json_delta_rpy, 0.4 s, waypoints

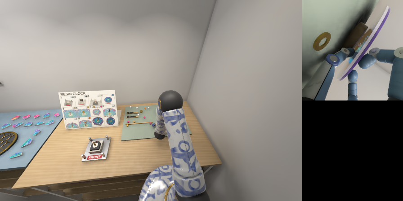R 596 -50 42, 85 -39 -34, 31 -14 94, 12, tips 0 -3 148, 16 10 109, -17 10 109. Base. Camera 25 142 705, 77 -8 -64, -10 -99 0

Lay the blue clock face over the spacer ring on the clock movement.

{"arm": {"position": {"x": -0.2, "y": -0.2, "z": 9.1}, "rotation": {"roll": -0.9, "pitch": -1.9, "yaw": 0.0}, "grip": 0.09, "thumb": {"thumb_x": 0.0, "thumb_y": 7.7, "thumb_z": -4.0}, "index": {"index_x": 0.5, "index_y": -0.5, "index_z": -0.1}, "middle": {"middle_x": -0.1, "middle_y": -0.5, "middle_z": -0.1}}, "base": {"forward": 0.1, "left": 0.0, "turn_left": 0.0}}
